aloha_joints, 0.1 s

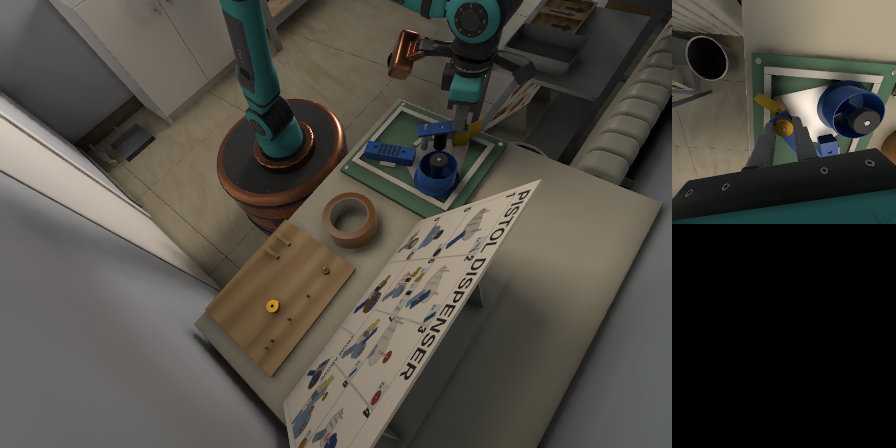R joints -3 12 88 0 81 165, 776 37 90, 0 0 -100, 31 -95 0, 24. Camera 972 -441 605, -43 25 -87, 75 64 -19
[-0.052, 0.204, 1.532, -0.003, 1.405, 2.880, 0.22]

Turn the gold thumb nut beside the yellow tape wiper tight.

[-0.052, 0.204, 1.533, -0.003, 1.405, 2.899, 0.00]
